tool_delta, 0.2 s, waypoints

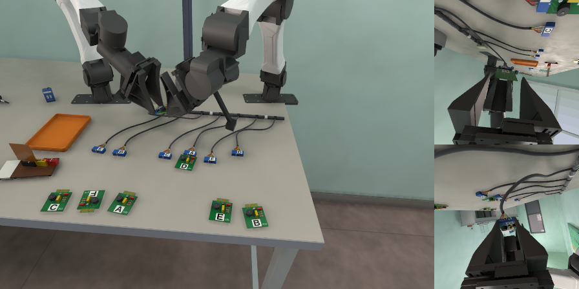R -149 365 606, 75 54 -39, 48 -2 88, 31. L -85 345 571, -74 54 40, -47 1 -89, 62. Camera 463, 3 63 78, 100 -4 0

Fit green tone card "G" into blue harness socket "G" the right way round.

R502497500504501504490 L507500485499500499500
